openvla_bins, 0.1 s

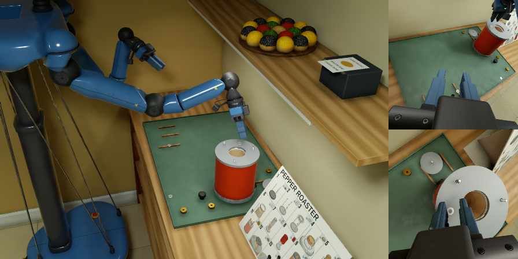R 200 20 1605, 26 95 18, -22 24 -94, 23. L -161 -301 1878, 74 67 -2, -37 39 -84, 28. Base. Camera 1156, 1 -84 -55

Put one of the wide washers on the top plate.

127 126 127 139 125 129 97 128 128 128 128 128 128 76 128 128 128
